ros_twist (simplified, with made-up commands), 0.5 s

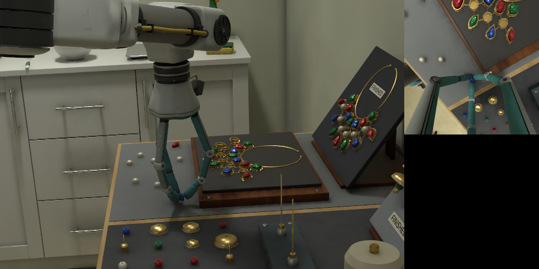R 500 -148 23, 0 0 -100, 53 -85 0, 12, tips 0 -12 199, 11 6 199, -11 6 199. Base. Camera 569 -1212 489, -2 95 -32, 100 1 -4

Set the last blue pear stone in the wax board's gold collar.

twist: {linear: {x: 0.065, y: 0.203, z: 0.070}, angular: {x: 0.01, y: 0.01, z: 0.22}}
gripper: {position: 0.009}
thumb: {thumb_x: 0.000, thumb_y: 0.000, thumb_z: 0.000}
index: {index_x: 0.000, index_y: 0.000, index_z: 0.000}
middle: {middle_x: -0.002, middle_y: 0.000, middle_z: -0.001}
cmd_vel: {linear: {x: 0.000, y: 0.000}, angular: {z: 0.000}}
